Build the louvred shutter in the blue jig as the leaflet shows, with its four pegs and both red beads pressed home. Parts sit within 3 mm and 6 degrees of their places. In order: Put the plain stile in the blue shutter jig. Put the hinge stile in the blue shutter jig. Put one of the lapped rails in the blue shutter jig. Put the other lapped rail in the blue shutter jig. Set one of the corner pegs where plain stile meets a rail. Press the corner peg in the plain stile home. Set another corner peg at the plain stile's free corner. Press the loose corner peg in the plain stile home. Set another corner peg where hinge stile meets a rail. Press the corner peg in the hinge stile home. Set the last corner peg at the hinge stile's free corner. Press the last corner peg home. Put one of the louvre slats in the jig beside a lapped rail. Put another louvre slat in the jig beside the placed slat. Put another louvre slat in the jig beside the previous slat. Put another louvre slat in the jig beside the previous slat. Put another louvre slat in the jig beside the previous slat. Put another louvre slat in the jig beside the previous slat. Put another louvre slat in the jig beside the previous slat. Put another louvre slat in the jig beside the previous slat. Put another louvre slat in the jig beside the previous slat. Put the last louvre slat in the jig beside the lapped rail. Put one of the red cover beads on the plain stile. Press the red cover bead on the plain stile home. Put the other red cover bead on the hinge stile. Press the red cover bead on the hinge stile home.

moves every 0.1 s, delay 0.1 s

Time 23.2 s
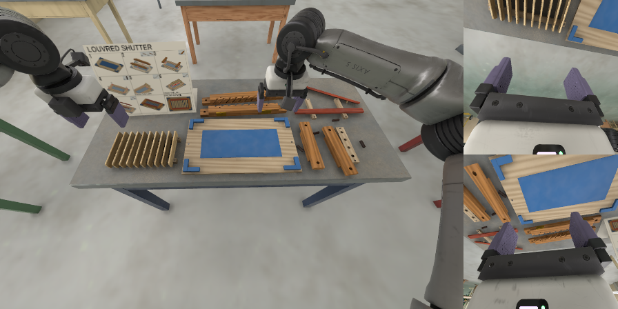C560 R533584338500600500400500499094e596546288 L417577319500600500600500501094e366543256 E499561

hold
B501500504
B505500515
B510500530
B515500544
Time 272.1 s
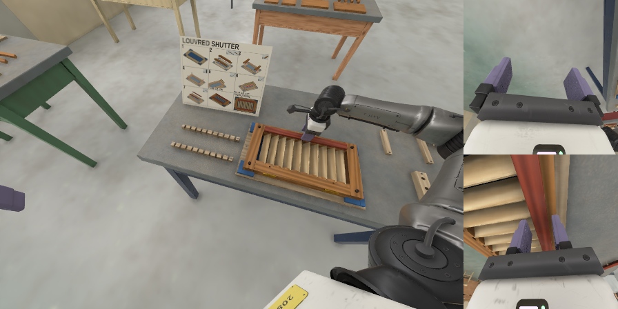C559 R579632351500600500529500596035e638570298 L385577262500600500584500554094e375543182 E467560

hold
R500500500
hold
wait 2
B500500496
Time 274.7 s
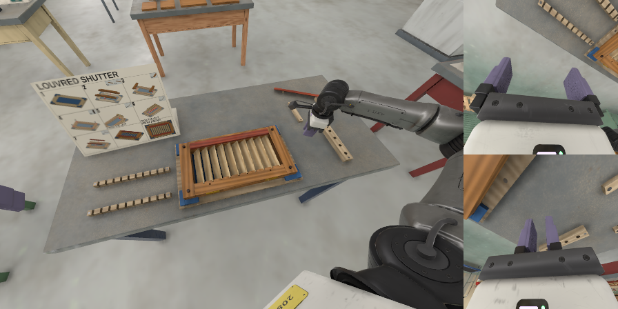C559 R578628351500600500529500596019e639569297 L385577262500600500584500554094e375543182 E467560

R508504527505500499500
R512506539508500498500
R514507547513499496500
R514506550516499495500
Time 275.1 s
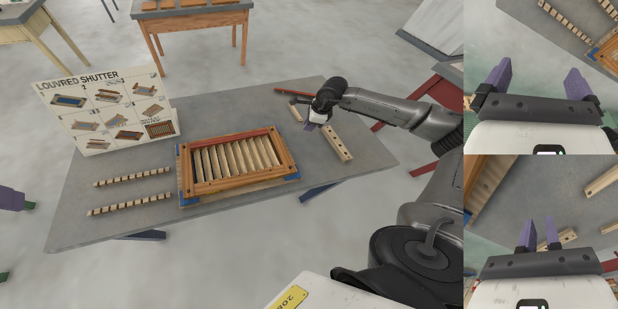C559 R582630362501600506529494596019e636572300 L385577262500600500584500554094e375543182 E467560

R514505551518499495500
R515504552519499495500
R515503552519500495500
R515503551519500495500
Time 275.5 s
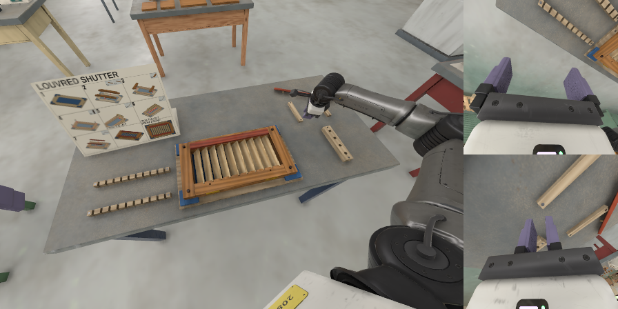C559 R588632383508595529526470592019e632577304 L385577262500600500584500554094e375543182 E467560

R515503551519499495500
R515502551519499495500
R514502551519499495500
R514504550518499495500
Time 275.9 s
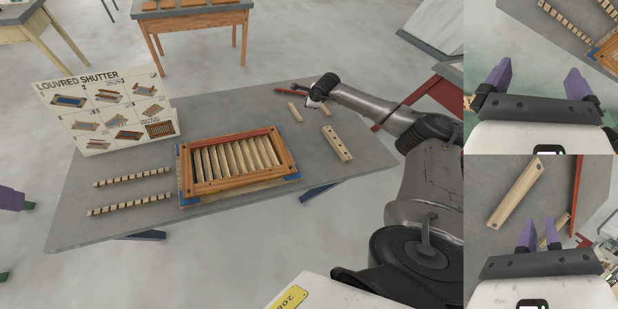C559 R594634404514584553523446581019e627582309 L385577262500600500584500554094e375543182 E467560

R513508547515500495500
R512512542512500496500
R508513530507500498500
R505511517504500499500
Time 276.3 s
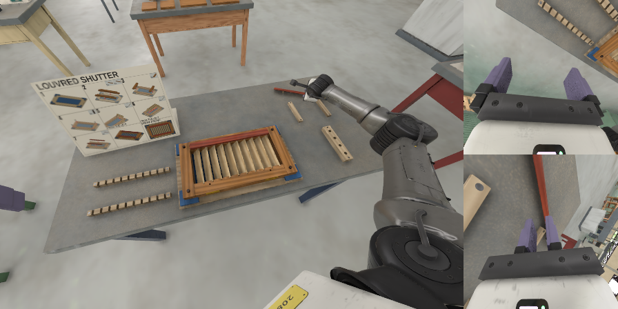C559 R600637424518570569518429568019e616590316 L385577262500600500584500554094e375543182 E467560

R502506507
hold
hold
hold
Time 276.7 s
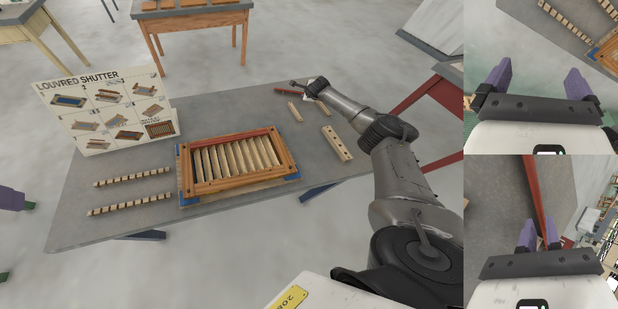C559 R601640428519568571518426565019e612592318 L385577262500600500584500554094e375543182 E467560

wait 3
R501503504
R502507508
R502510511501500500500
R504511511
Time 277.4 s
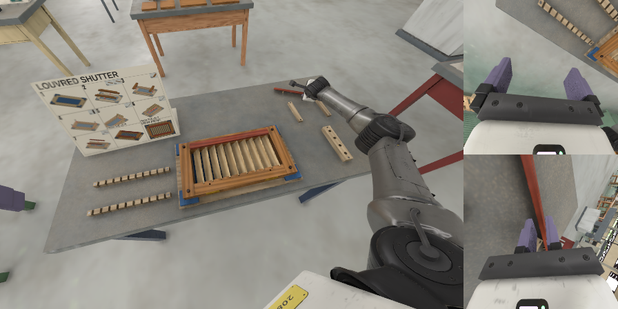C559 R602641430519568571518426565019e610593319 L385577262500600500584500554094e375543182 E467560

R504511511501501499500
R503509509502501499500
R501505505
R501502501500500500500
